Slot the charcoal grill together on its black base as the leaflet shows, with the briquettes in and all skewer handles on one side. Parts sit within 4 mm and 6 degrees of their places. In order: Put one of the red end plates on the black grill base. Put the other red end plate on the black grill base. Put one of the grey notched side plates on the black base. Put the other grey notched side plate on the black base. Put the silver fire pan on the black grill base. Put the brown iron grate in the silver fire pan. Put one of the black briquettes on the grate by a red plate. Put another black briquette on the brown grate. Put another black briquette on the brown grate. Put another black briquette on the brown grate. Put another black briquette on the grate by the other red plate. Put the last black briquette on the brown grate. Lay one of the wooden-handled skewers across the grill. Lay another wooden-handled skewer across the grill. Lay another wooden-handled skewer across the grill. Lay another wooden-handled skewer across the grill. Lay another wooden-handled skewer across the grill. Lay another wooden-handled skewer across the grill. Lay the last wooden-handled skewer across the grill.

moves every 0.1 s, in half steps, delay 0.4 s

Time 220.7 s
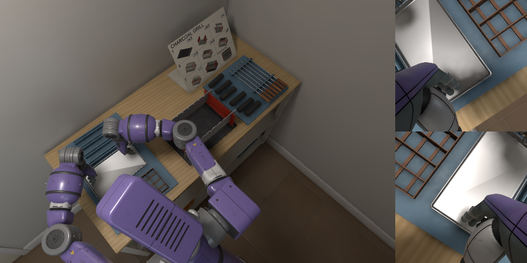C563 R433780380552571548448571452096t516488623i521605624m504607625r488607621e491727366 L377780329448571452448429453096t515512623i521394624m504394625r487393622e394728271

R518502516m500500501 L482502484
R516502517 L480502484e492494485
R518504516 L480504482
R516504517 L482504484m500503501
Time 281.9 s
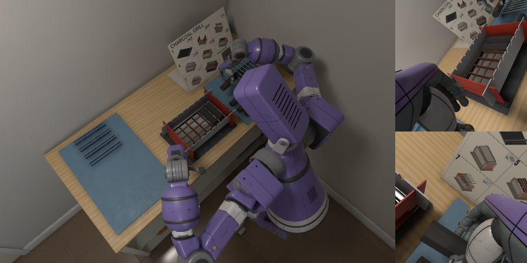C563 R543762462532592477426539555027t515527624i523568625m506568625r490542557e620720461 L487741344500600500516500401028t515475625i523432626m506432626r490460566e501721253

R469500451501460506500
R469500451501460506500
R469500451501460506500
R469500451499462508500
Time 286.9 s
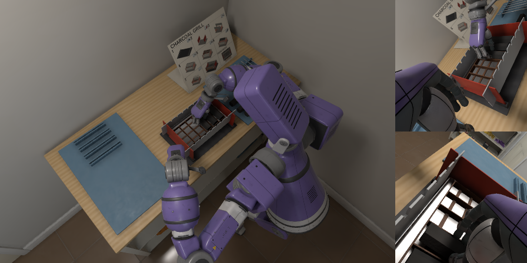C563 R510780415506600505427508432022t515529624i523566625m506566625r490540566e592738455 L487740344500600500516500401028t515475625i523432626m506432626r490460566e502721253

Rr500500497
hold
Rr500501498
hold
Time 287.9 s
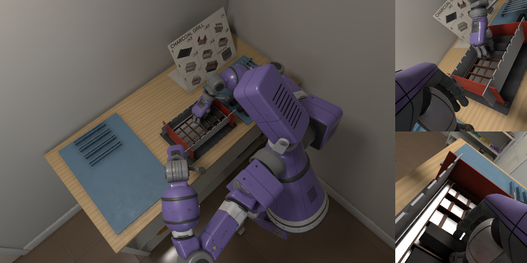C563 R510780415504600504427506432020t515530624i524565626m506565625r490541560e593739455 L487740344500600500516500401028t515475625i523432626m506432626r490460566e502721253

R502452500t500489500i500509500m500509500r500500503
R507434505500506500500t500491500i500507500m500507500r500500504
R513420513502514498500r500500503
R524432524504524496500r500500502
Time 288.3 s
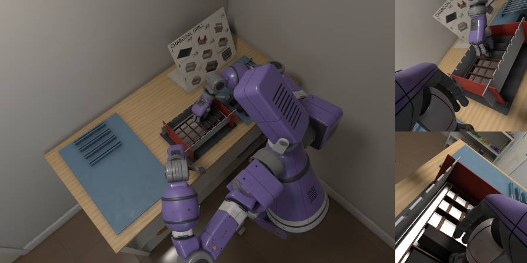C563 R510775415504600504427506432026t515528624i524568626m506568626r490540561e593737455 L487740344500600500516500401028t515475625i523432626m506432626r490460566e502721253

R535456531505532493500e534460515
R540480536505536491500r500500501e540470514
R540490538505536491500e541480512
R538498536503536492500e541486510
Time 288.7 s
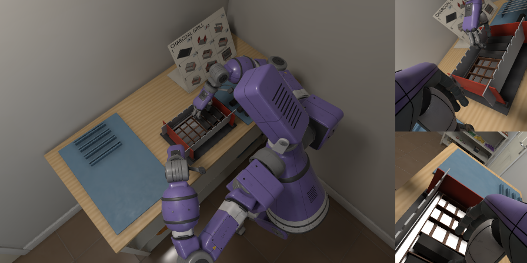C563 R513761418506600505421507439041t515519624i524575626m506575626r490540565e595730457 L487740344500600500516500401028t515475625i523432626m506432626r490460566e502721253

R540500538503538492500
R540502538503538490500
R538500536503536490500
R538500536501536490500
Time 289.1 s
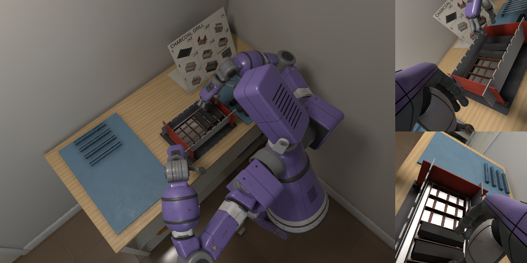C563 R521758425513599506408514462041t515519624i524575626m506575626r490540566e604725460 L487740344500600500516500401028t515475625i523432626m506432626r490460566e502721253

R540500538501536492500
R540500538501536492500
R540500538501536490500
R538500538499536490500
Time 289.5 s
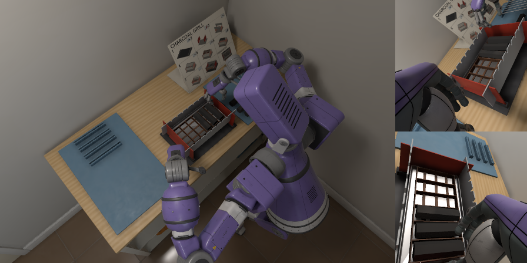C563 R530758433521598502403521488041t515519624i524575626m506575626r490540566e612723461 L487740344500600500516500401028t515475625i523432626m506432626r490460566e502721253

R538500538499536490500
R540500540499536490500
R540500538499536490500e534488499
R540500538497536492500
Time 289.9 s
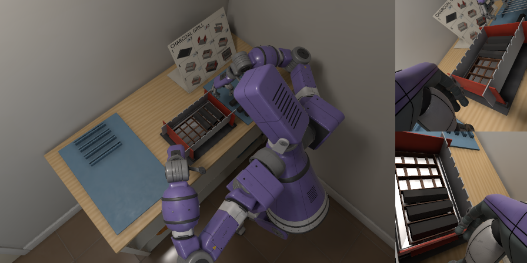C563 R539758441527596496405527514041t515519624i524575626m506575626r490540566e619722461 L487740344500600500516500401028t515475625i523432626m506432626r490460566e502721253

R540502540497536492500
R540508540495536490500
R540516538495536490500
R540540538495534492500
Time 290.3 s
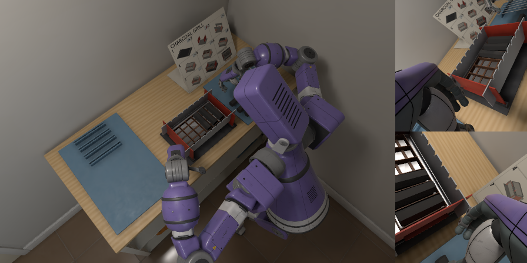C563 R547758448530594487414533538041t515519624i524575626m506575626r490540566e626720460 L487740344500600500516500401028t515475625i523432626m506432626r490460566e502721253

R538566536497532494500
R527586525497524494500
R516590515498516496500
R509576507
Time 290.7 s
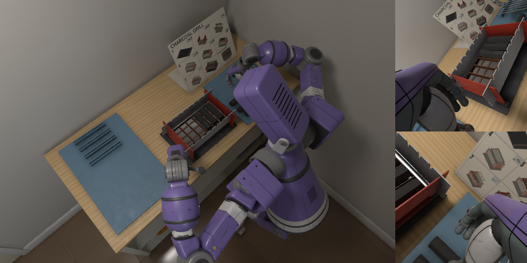C563 R556762456531592475428540557041t515519624i524575626m506575626r490540566e633722460 L487741344500600500516500401028t515475625i523432626m506432626r490460566e502721253

R504556504e508512497
R500528500
R500510500
hold
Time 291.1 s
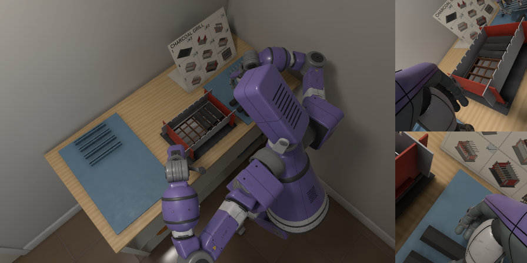C563 R560780460530590470438543565041t515519624i524575626m506575626r490540566e637728458 L487741344500600500516500401028t515475625i523432626m506432626r490460566e502721253

hold
R498510498
R498524498
R498538500
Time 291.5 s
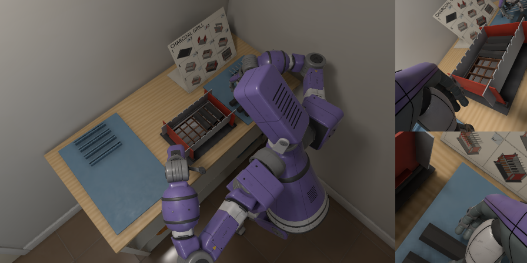C563 R560784460530591470437542565041t515519624i524575626m506575626r490540566e637728458 L487741344500600500516500401028t515475625i523432626m506432626r490460566e502720253

R498544500500502502500
R500544500
R500532500
R500518500
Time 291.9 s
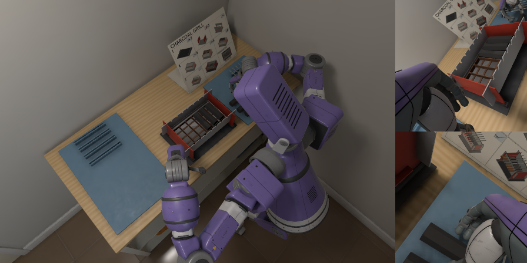C563 R560788460530591470437542565041t515519624i524575626m506575626r490540566e637730458 L487741344500600500516500401028t515475625i523432626m506432626r490460566e502720253

hold
Ri500501500
hold
Rt500503500i500497500m500497500
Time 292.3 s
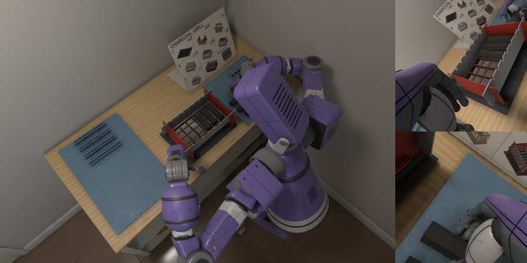C563 R560795460529591470437542566041t515519624i524574625m506575626r490540566e637732458 L487740344500600500516500401028t515475625i523432626m506432626r490460566e502720253

Rt500509500i500491500m500491500
Rt500502500i500499500m500499500
Rt501507499i500497499m500497499r500500498
Rt501507498i500497499m500496498r500500497
Rm500495499r500500497
Rt500505499r500500497
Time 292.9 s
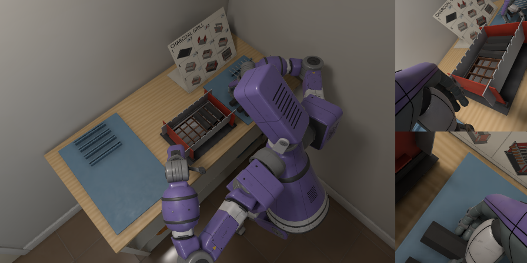C563 R560795460529591470437542566031t515524624i524569626m506570626r490540566e637732458 L487740344500600500516500401028t515475625i523432626m506432626r490460566e502720253

Ri499497500r500500497
Rr500500497
Rr500500497
Rt500506499r500501498
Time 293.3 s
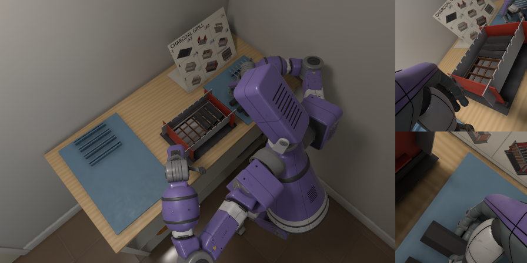C563 R560795460529591470437542566027t516527623i524569625m507569625r490540563e637732458 L487740344500600500516500401028t515475625i523432626m506432626r490460566e502720253

hold
hold
R500478500i500497499m500497499r500501499
R500454500
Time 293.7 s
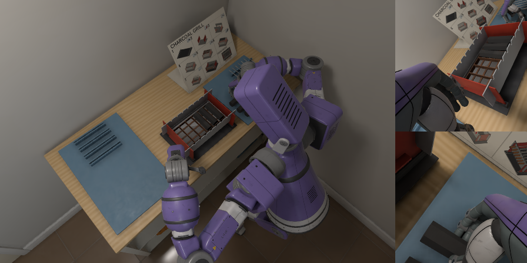C563 R560795460529591470437542566027t515526624i523568625m507569625r490540559e637732458 L487740344500600500516500401028t515475625i523432626m506432626r490460566e502720253

R498422500500498500500
R496402496500496500500e494464505
R489392489500492500500e487458507
R480392480500484502500
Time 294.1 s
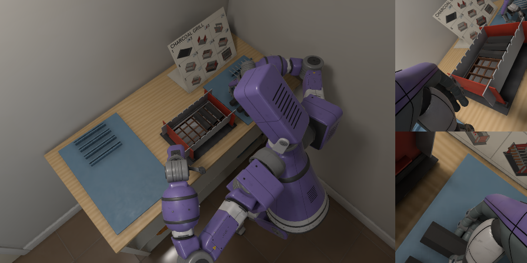C563 R560790460529591470437542566027t515527624i524568625m507569625r490542558e637731458 L487740344500600500516500401028t515475625i523432626m506432626r490460566e502720253

R467408467502474502500 L500500500
R454430458504466504500
R449462453502462504500
R449484453503460506500
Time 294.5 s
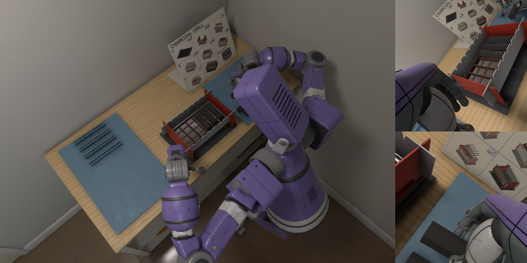C563 R558770458530591472433541562027t515527624i524568625m507569625r490542558e635724459 L487741344500600500516500401028t515475625i523432626m506432626r490460566e501721253

R451496453503462506500
R451500453501462506500
R451500451501460506500e456498500
R451500453501460508500
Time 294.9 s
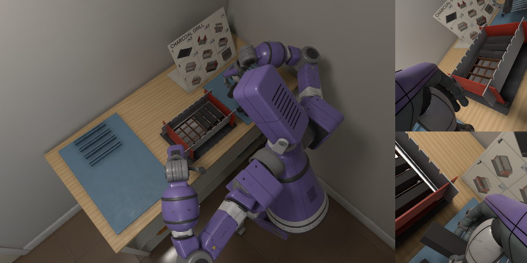C563 R548760449533593483418537543027t515527624i524568625m507569625r490542558e625721461 L487741344500600500516500401028t515475625i523432626m506432626r490460566e501721253

R451500453501460508500
R451502453501462506500
R451500453501462506500
R451500453499462508500
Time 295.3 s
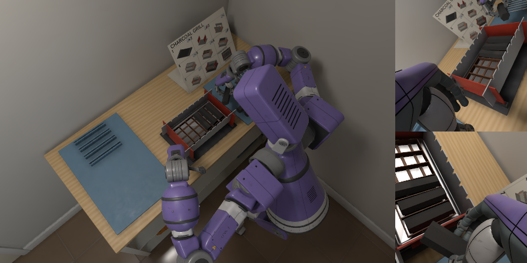C563 R537760439532594494407533518027t515527624i524568625m507569625r490542558e615721461 L487740344500600500516500401028t515475625i523432626m506432626r490460566e502721253

R451500453497460508500
R453498454499462506500
R453498452499460506500e448500485
R453500452497460506500e452500485
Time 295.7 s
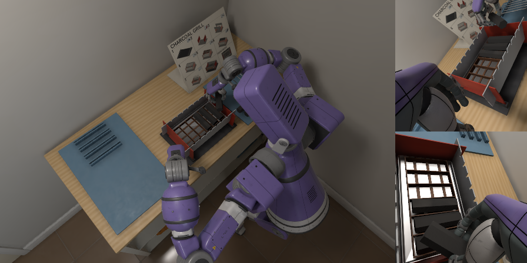C563 R527760430528596503405528491027t515527624i524568625m507569625r490542558e603722460 L487741344500600500516500401028t515475625i523432626m506432626r490460566e502721253

R453500454497462506500
R451500455497462506500
R453500456497462506500t502506499m499497499
R455504456497464506500
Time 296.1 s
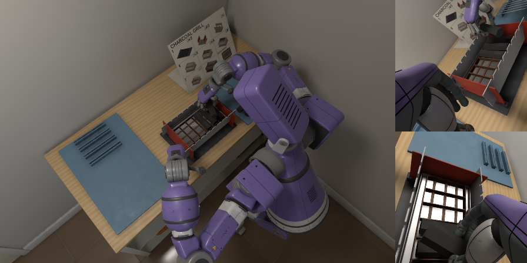C563 R516760421523597509410524464027t515527624i524568625m507568625r490542558e593723457 L487740344500600500516500401028t515475625i523432626m506432626r490460566e502721253

R464506463496470504500
R476508476496480504500
R487504489498490502500
R496502496
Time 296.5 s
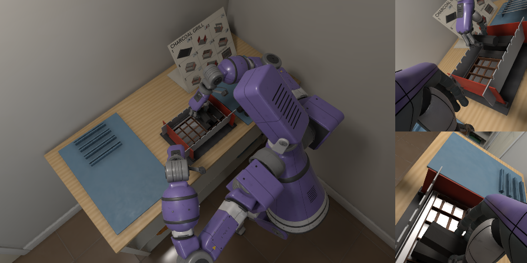C563 R506760411516598512422520440027t516527624i524568625m506568625r490542558e581725452 L487740344500600500516500401028t515475625i523432626m506432626r490460566e502721253

Rt499506499i500496499
hold
R500502500
R500516500502500500500
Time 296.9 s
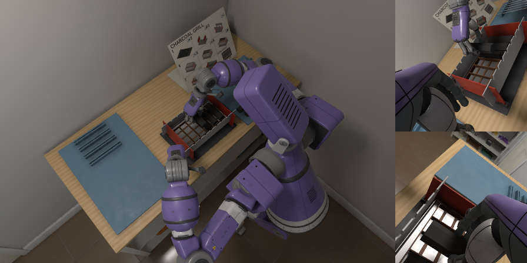C563 R503761408513598512428518433027t516527624i524568625m506568625r490542558e577726450 L487740344500600500516500401028t515475625i523432626m506432626r490460566e502721253

R500534500
R500552500502500500500
R500562500
R500560500e506524499
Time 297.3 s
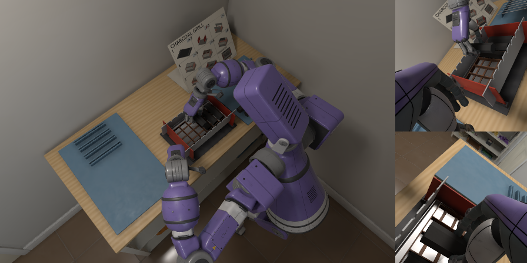C563 R503763408513598512428518433027t515526624i524568625m506568625r490542558e578727450 L487740344500600500516500401028t515475625i523432626m506432626r490460566e502721253

R500550500
R500534502
R502526500
hold
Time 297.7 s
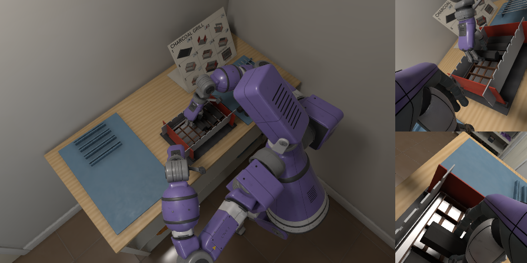C563 R503775408514598513428519433027t515526624i524568625m506568625r490542558e578733449 L487740344500600500516500401028t515475625i523432626m506432626r490460566e502721253

R500504500
hold
hold
R498498498t501505499i499498500m500498500
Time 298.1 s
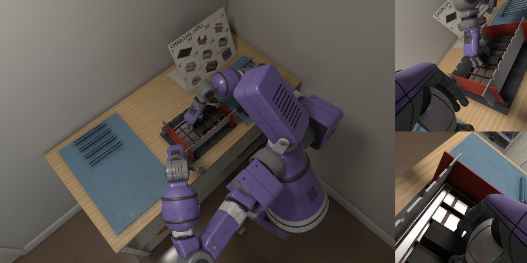C563 R503780408513598513428519433027t515526624i524568625m506568625r490542558e579735449 L487741344500600500516500401028t515475625i523432626m506432626r490460566e502721253

Rt500502500i500499500m500499500
R496498496t500499500i500501500m500501500
R495498494t500499500
Rt500498500i500502500m500502500
Rt500499500
hold
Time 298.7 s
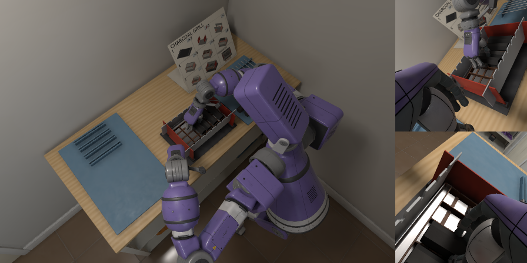C563 R502780408513598513428519433028t515526624i524568625m506569625r490542558e579735449 L487741344500600500516500401028t515475625i523432626m506432626r490460566e502721253

hold
Rt500499500r500500501
Rt500503500i500498500m500497500r500498508
R502500502494500505500t500505500i500496500m500495500
